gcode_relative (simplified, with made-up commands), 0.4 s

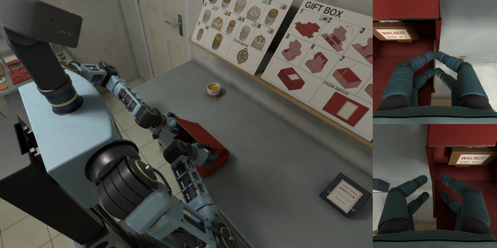R 408 -102 937, 68 0 -73, -1 100 -1, 23, tips 19 -21 131, 19 18 130, -19 18 130, -19 -19 131. L 410 102 939, 68 -1 -73, 2 100 1, 0, tips 18 7 130, 19 -8 130, -19 -7 131, -19 6 131. Base. Camera 68 -475 1703, 36 56 -75, 80 -60 -6

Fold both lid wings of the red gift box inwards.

T1 G91 G1 X-15.8 Y-0.7 Z14.2 A0.0 B0.0 C0.0 S23.8
T1 M100 (thumb) 0.0 0.4 1.1
T1 M100 (index) 0.0 0.5 1.1
T2 G91 G1 X0.0 Y0.0 Z0.0 A0.0 B0.0 C0.0 S0.4
